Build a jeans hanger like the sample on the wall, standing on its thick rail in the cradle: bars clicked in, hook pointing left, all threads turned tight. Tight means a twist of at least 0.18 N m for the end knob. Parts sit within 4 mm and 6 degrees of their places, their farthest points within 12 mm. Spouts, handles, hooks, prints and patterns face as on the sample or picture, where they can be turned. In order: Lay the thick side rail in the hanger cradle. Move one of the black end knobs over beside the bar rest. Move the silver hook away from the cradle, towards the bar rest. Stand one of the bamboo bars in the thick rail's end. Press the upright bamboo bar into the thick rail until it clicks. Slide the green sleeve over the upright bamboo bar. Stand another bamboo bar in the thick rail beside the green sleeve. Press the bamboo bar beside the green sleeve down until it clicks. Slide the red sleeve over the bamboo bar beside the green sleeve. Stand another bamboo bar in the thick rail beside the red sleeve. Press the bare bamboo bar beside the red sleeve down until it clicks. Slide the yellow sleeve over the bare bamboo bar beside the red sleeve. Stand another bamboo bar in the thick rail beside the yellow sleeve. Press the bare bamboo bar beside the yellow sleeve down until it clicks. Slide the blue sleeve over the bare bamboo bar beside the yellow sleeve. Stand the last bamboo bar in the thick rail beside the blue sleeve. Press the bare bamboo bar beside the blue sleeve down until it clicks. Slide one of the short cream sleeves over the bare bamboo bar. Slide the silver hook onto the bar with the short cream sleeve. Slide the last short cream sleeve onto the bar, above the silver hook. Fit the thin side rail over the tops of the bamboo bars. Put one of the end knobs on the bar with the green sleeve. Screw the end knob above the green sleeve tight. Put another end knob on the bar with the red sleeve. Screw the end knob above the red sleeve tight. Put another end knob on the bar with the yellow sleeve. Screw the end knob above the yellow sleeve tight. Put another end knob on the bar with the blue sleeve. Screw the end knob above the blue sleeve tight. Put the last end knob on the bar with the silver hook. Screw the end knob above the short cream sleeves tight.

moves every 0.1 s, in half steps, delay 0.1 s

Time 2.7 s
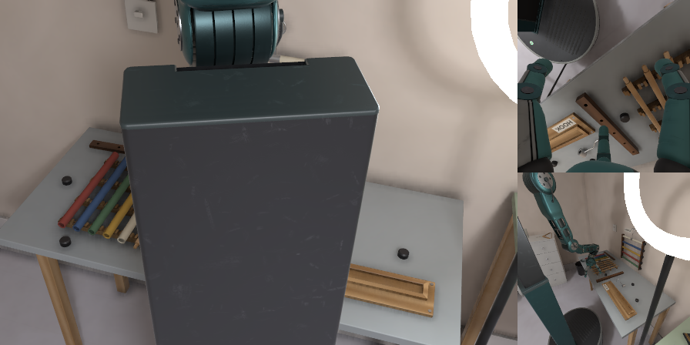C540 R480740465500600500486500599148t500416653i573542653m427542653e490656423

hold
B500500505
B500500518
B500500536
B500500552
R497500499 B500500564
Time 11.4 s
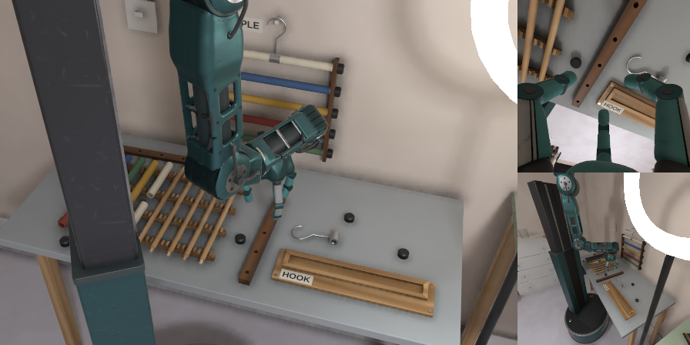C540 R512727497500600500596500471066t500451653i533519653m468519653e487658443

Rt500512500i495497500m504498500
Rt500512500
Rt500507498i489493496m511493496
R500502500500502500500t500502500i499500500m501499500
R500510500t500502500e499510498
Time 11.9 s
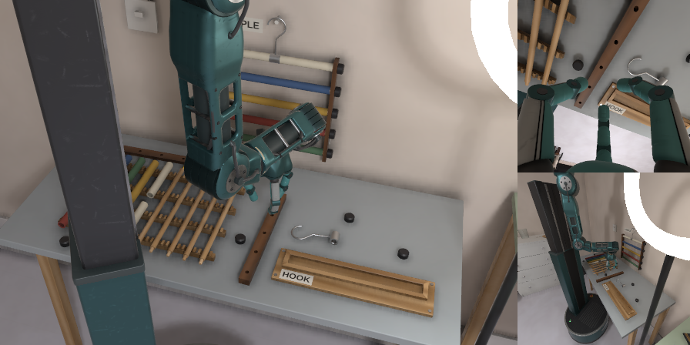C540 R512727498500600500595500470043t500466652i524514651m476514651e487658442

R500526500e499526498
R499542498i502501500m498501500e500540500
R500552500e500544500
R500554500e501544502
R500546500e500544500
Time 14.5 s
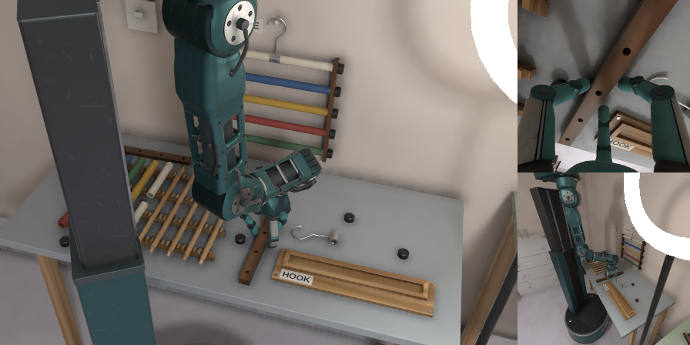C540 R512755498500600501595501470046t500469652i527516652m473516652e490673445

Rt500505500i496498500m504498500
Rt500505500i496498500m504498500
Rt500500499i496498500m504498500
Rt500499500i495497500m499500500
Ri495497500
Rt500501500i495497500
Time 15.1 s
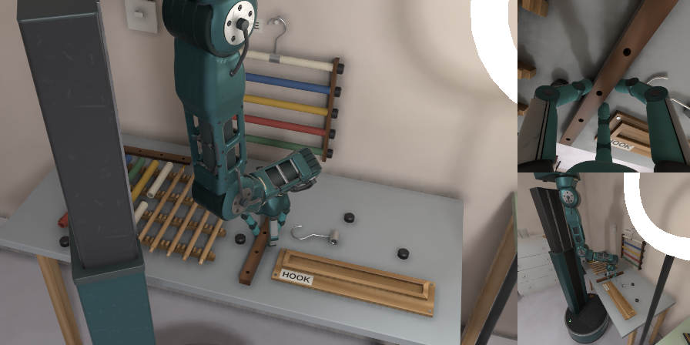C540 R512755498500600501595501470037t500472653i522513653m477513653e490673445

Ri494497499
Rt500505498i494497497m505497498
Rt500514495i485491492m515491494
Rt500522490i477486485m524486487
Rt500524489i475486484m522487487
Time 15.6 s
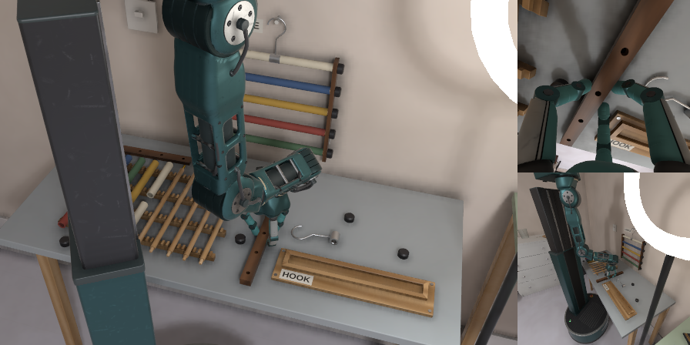C540 R512755498500600501595501470028t500472653i516509651m482510650e490673445

R500496500t500526488i480488487m516490491
R500488500t500525489i480488487m516491490
R500476500i481489487
R500458500
R503444496500504500500
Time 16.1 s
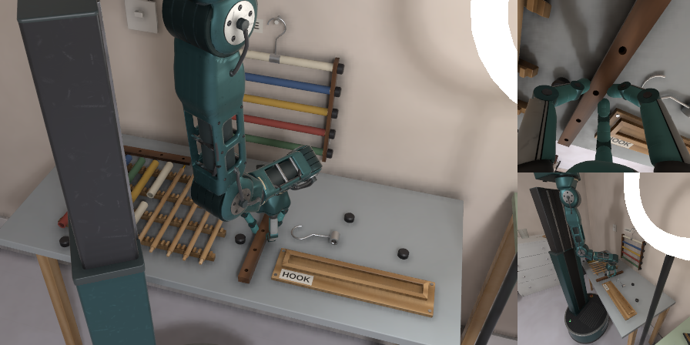C540 R512751498500600501595501470022t500470653i512507650m488507648e488673444

R515438490498514501500
R528444484498526501500
R538460477500534500500
R542476472500538500500
R545486473500540500500i482489488m513491491
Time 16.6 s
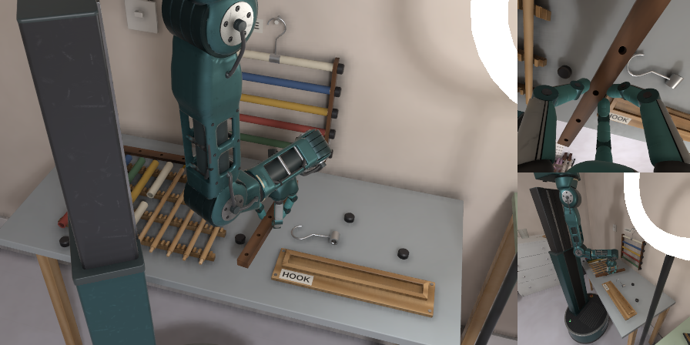C540 R518738494500600501588501453022t500470653i512507650m488507648e485673441

R545492473498540501500
R544496471497540499500i483489488m513491491
R544496471499540498500i483489488m513491491
R544498471499540498500i483488488m513491491
R544500471500540500500i483488488m513490491
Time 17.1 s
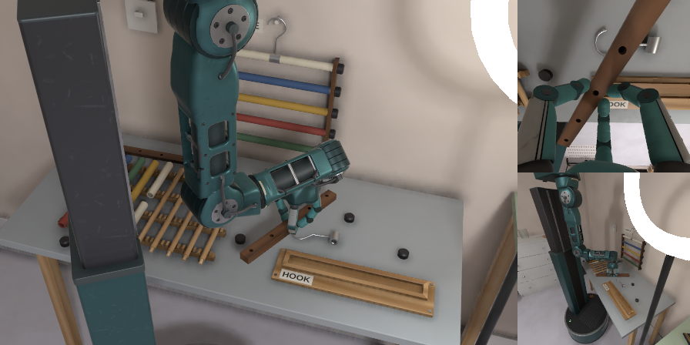C540 R530737487500600500566501425022t500470653i512507650m488507648e485673441

R546502470500540500500i483488488m513490491
R546502470500540500500i483488488m513490491
R546502470499540498500i483488488m513490491
R544502471499538498500i483488488m513490491
R543504470499538498500i483488488m513490491
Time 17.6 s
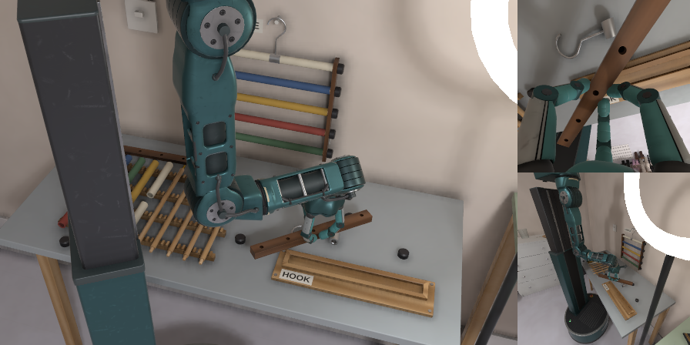C540 R540737480499600501538501408022t500470653i512507650m488507648e486673441

R543506470500540500500i483488488m513490491
R544508471500540500500i484488488m512490491
R544510471500540500500i484488488m512489491
R543516470500540500500i484487488m512489491
R541518470499538498500i484487488m512489491
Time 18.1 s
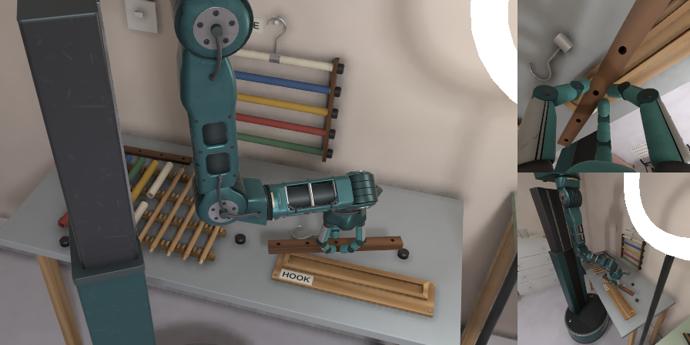C540 R552739473499600501504501400022t500470653i512507650m488507648e488673442

R537522475499534498500i484487488m512489491
R529526478499530498500i484487488m512489491
R521522485500522500500i484487488m512489491
R513516491500514500500i484487488m512489491
R507508496i484487488m512489491
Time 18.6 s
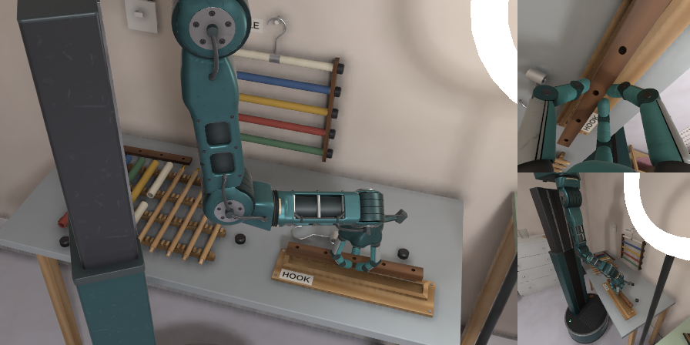C540 R561745466500600501474501403022t500470653i512507650m488507648e493673442

Rt500526488i484487488m512488491
Ri484487488m512488491
Ri484486488m512488491
R497500499i485486488m511488491
R498506496501500497500i485486488m511488491
R497512495504502496500i485486488m511488491
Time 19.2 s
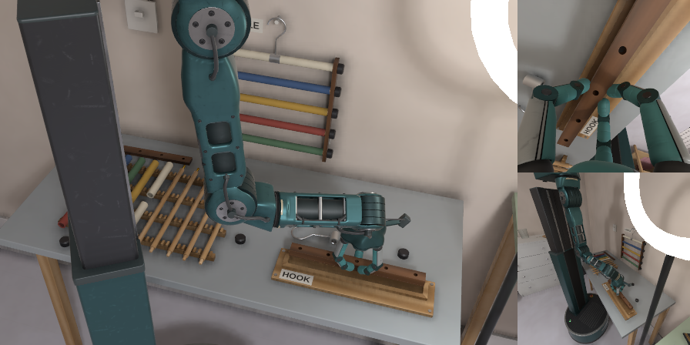C540 R561746466500600501473501404022t500470653i512507650m488507648e492673442

R496514493505502497500i485486488m511488491
R496514493505502497500i485486488m511488491
R498508496503500496500i485486488m511488491
Ri485486488m511488491
R500504500i485486488m511488491
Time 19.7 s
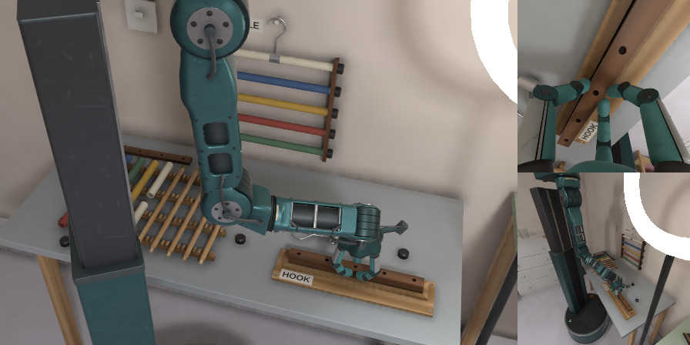C540 R560749465503600504472505404022t500470653i512507650m488507648e491673442

R500510500i485486488m511488491
R501514502i486486488m511488491
R501514502i486486488m510488491
Ri486486489m510488492
R499504498i487486489m510488492
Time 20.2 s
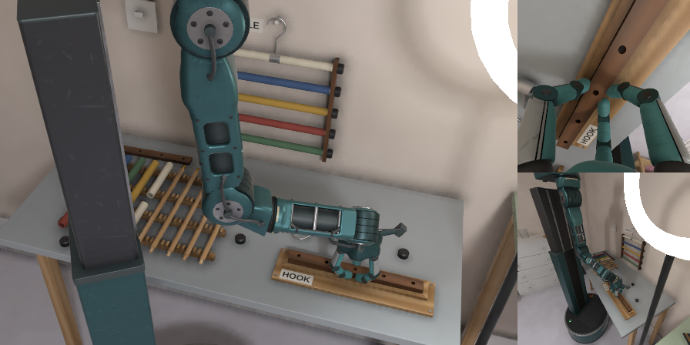C540 R561752465503600504472505404021t500470653i511506649m488507648e492673442

Ri487486489m509488492
Ri487486489m509488492
Ri487486489m509488492
R499498498i487486490m509488493
R499492498i487486490m509488493
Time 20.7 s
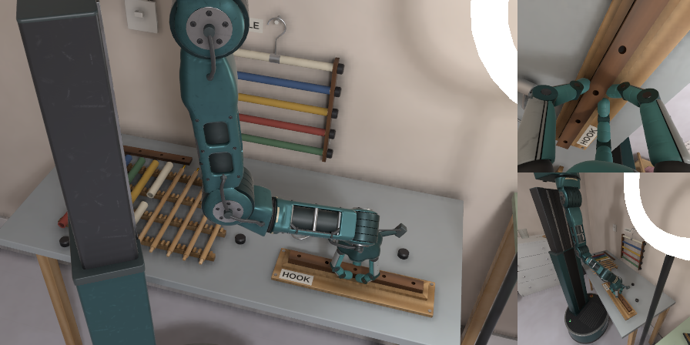C540 R561752465503600505472506404021t500470653i511506649m488507648e492673442

R498480501i487486490m509488492
R498472501i488486490m509487492
R500474500i488486490m509487492
R500482500t500527488i488486490m508487492
Ri488486490m508487492
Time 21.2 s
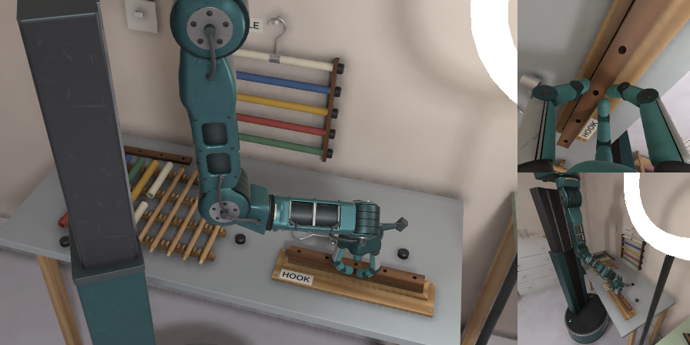C540 R561747465503600504472505404021t500470653i511506649m488507648e490673442

Ri488486490m508487492
Ri488486490m508487492
Ri488486490m508487492
Ri489486490m508487492
R499504498i489486490m508487492
R500510500501500497500i489486490m508487492
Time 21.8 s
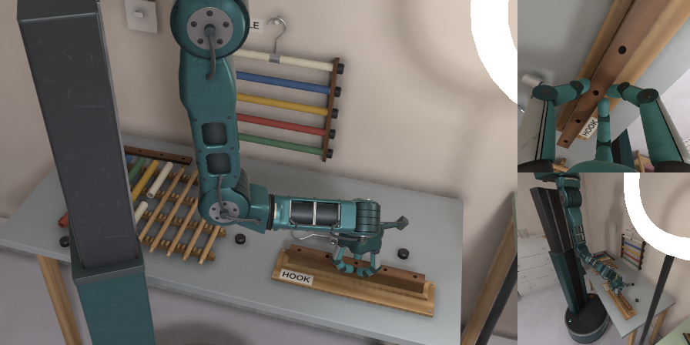C540 R560746465503600504472505404021t500470653i511506649m488507648e490673442

R500514500i489486491m508487493
R500514500501500497500i489486491m507487493
R500514500i489486491m507487493
R500512500i489486491m507487493
R500514500i490486491m507487493
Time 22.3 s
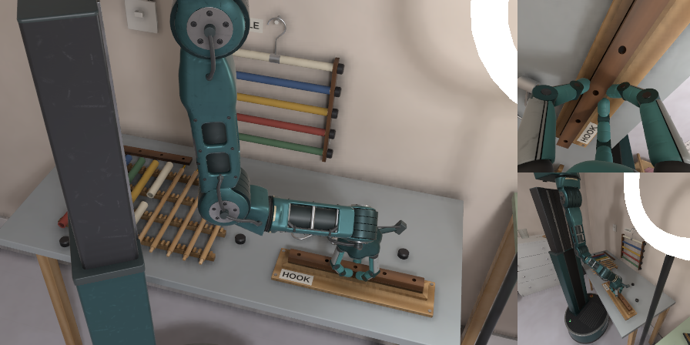C540 R560750465505600505472506404021t500470653i511506649m488507648e490673442

R500512500i490486491m507487493
R500508500i490486491m507487493
Ri490485491m507487493
Ri490485491m507487493
Ri490485491m507486493
Rt500521492i492489494m505490495
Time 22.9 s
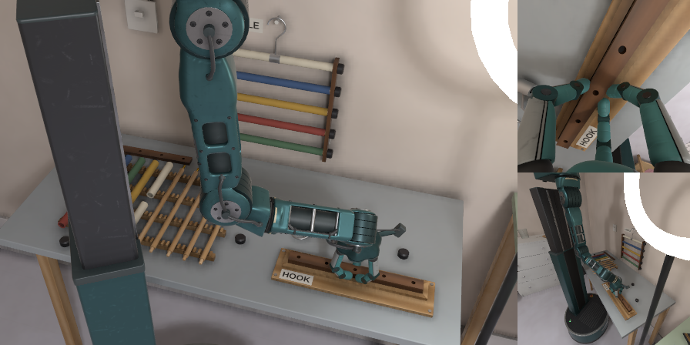C540 R561752465505600505472506404021t500470653i511506649m488507648e491673442

Rt500507498i497496498m502496499
Rt500499500i501500500m499500500
Rt500499500i501501500m499501500
Rt500499500i502501500m498501500
Rt500498500i502501500m498501500
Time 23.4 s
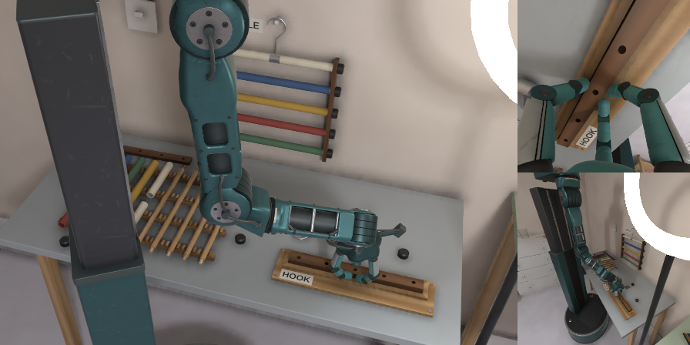C540 R561752465505600505472506404024t500468653i512507650m488507648e491673442

Rt500497500i503502500m497502500
hold
hold
R500492500t500498500
R500480500
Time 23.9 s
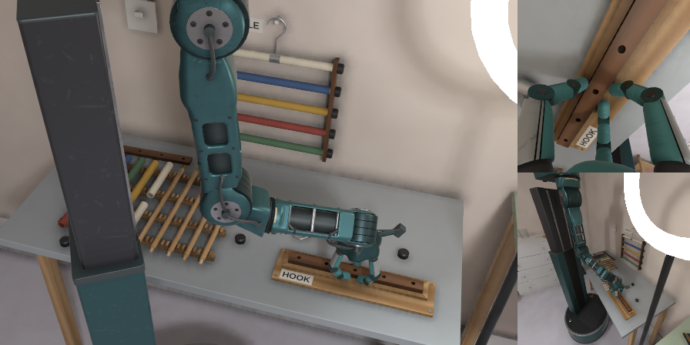C540 R561752465505600505472506404030t500466653i515509650m484509648e491673442

R500460500t500501500i504502501m496502502
R504444503500502500500t500503500i508505502m493504503
R520440512498512501500t500505500i508505502m493504503
R542448526499522503500t500504500i506504502m494503502
R561468537500530504500
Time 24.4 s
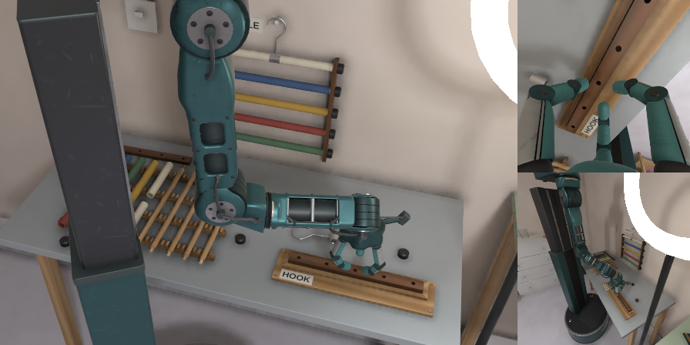C540 R562742466505600504469505405039t500468653i522513651m478512651e489673442

R568486542498534505500
R570498546497536504500i501501500m498501501
R571504547499538503500
R568512546499538503500
R566516543499536503500
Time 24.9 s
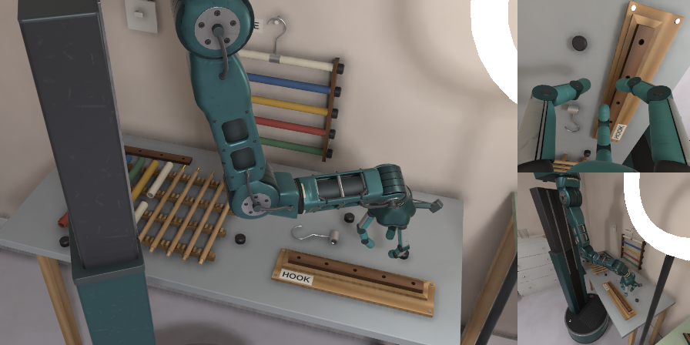C540 R580738478502600502440502420043t500470653i525515652m474515652e507670447

R559522537499532503500
R547524530501528502500
R531520522500520500500
R518512513500512500500
R508504507
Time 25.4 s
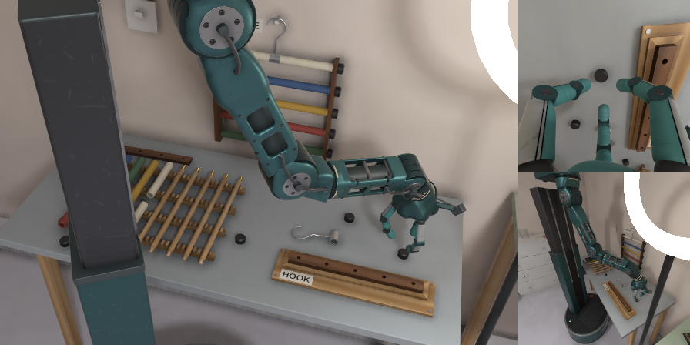C540 R593743486500600501423500437043t500470653i525515652m474515653e520666454

R503502501
hold
hold
hold
hold
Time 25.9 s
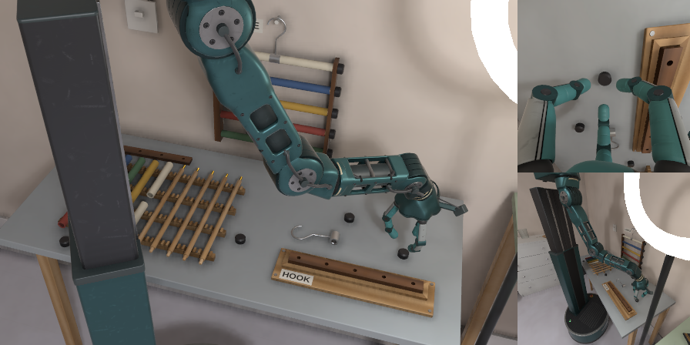C540 R593744486500600501422500438043t500470653i525515652m474515653e521665454

R499506498t500502500i499499500m502499500
R499514498499500498500t500503499i497498499m503498499
R499528498t500508498i491495497m510494497
R500540500t500502500i498499500m502499500
R500544500t500506498i493496497m507496497
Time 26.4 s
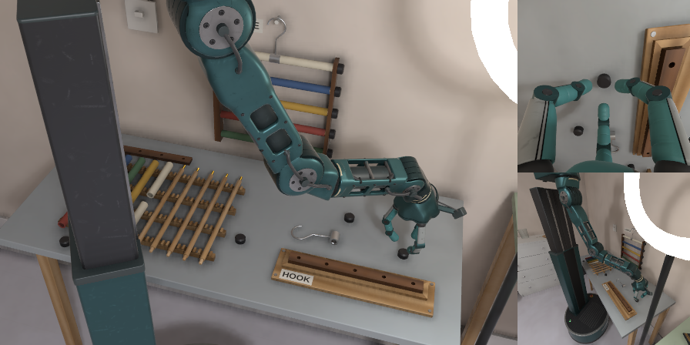C540 R593748486500600500422500438031t500475651i520512651m480511651e522664455

R500540500t500498501i503502501m496502501
R500530500t500497501
R500520500i505503502m495503502
R500510500
hold
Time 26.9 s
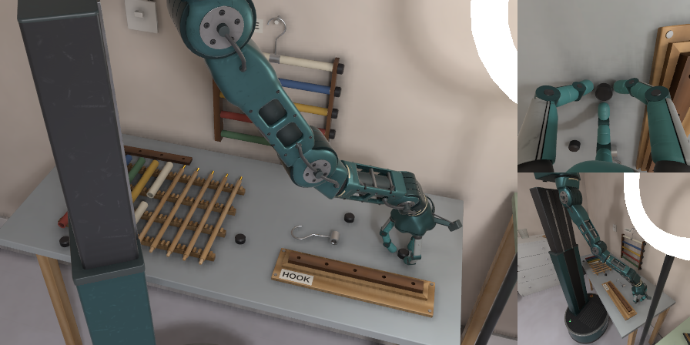C540 R593756486500600500422500438036t500474652i522513652m478513652e527662456

hold
Rt500502500i499499500m501499500
Rt500504500i497498500m503498500
Rt500505500
Rt500504500i497498500m503498500
Rt500504500i497498500m503498500
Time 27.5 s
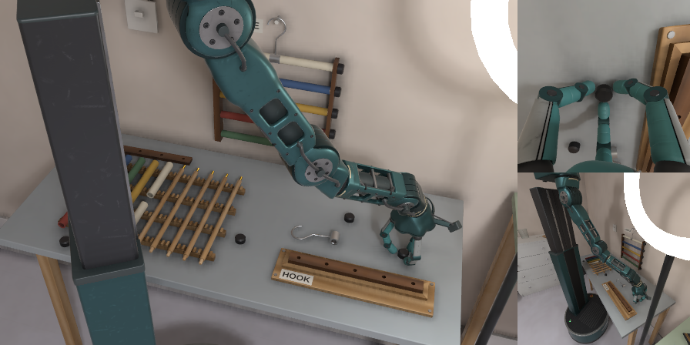C540 R593756486500600500422501438029t500478652i520512652m480512652e527662456

R500500500498502501500t500504500i497498500m503498500
Rt500504500i497498500m503498500
R500500500500500500500t500504500i497498500m503498500
Rt500502499i498499499m503498499
Rt500508496i490494495m510494495
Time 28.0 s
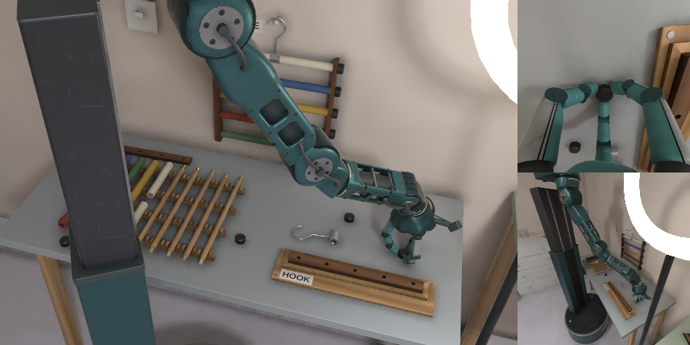C540 R593756486500600500421500438023t500482653i518510652m483510653e527662456

Rt500514493i483490490m517490490
R500500500t500515493i481489489m519489489
Rt500514493
R500490500
R500476500
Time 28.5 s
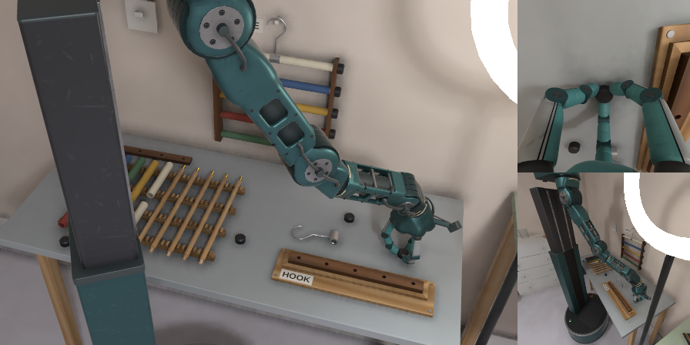C540 R593756486500600500421500438019t500484652i516509651m484509652e527662456

R500456500
R495442503500498500500
R477440512500486500500
R454446525498474501500
R439460535498466501500
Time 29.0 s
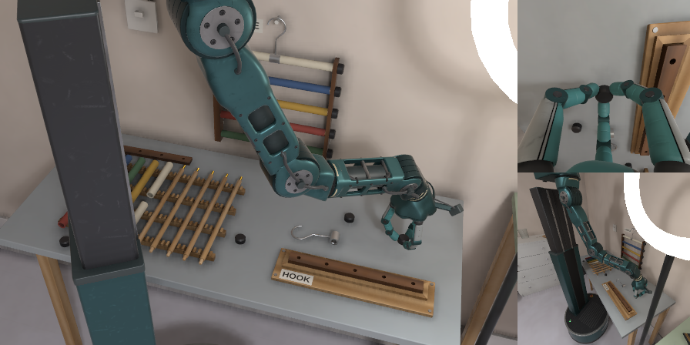C540 R590744487501600500425500433019t500484652i516509651m484509652e519666454

R430474539498462501500
R427484541501460502500
R426488539501460502500
R428492539501460502500
R426496539501460502500
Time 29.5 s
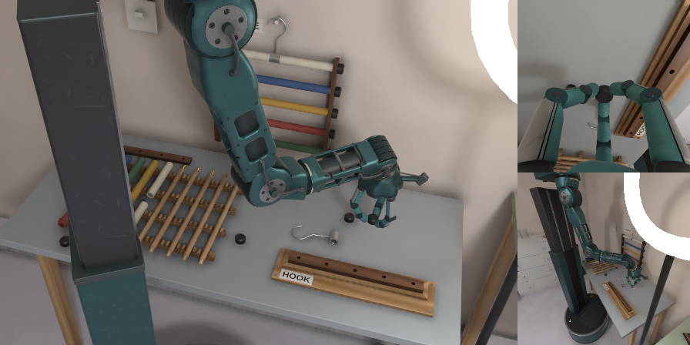C540 R570738498500600499455500411019t500484652i516509651m484509652e504671451

R426496539501460502500
R423498539501460502500
R423498539501460502500
R423498539501462502500
R425500538500462500500
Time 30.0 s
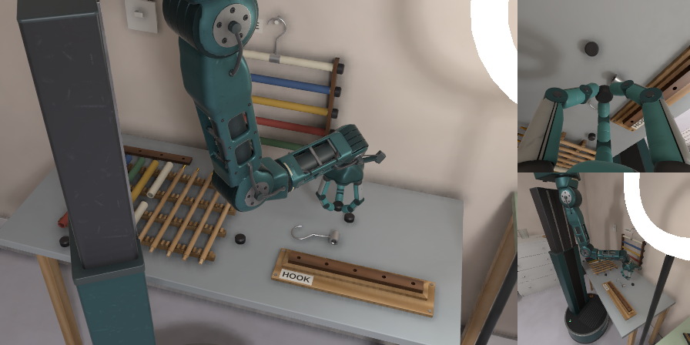C540 R550737508500600499489499401019t500484652i516509651m484509652e497672450

R424500536500460500500
R422502537501460502500
R422502537501460502500
R425504538501460502500
R425506538501460502500
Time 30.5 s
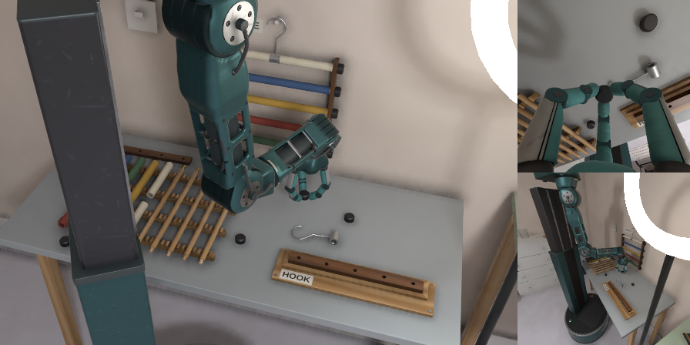C540 R532737516501600499521499402019t500484652i516509651m484509652e493673449

R426512535501462502500
R426516535503462501500
R428524531503462501500
R436532528501466502500
R458542519501478502500
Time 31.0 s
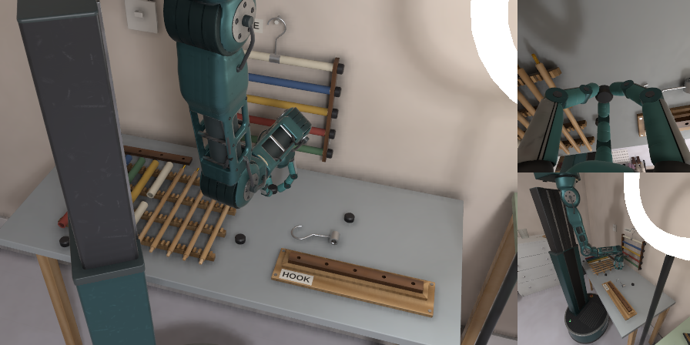C540 R512743525500600500555500417019t500484652i516509651m484509652e492672453

R480548510501490502500i482491490m519489489
R495548503501496502500
R498546501
R500538500i482491490
R500528500i482491490
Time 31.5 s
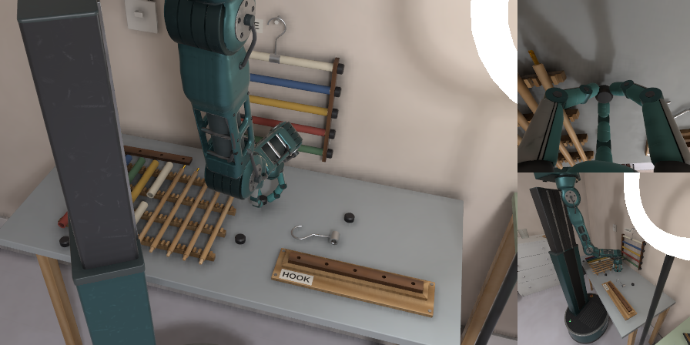C540 R509754527499600500559501420019t500484652i516509651m484509651e494671457

R501516497i482491490
Ri482491490
Ri482491490m519490489
Ri482491490m519490489
Rt500510495i486493493m514492492
R500502500499500498500t500503499i495498498m505497498
Rt500499500i501500500m499500500
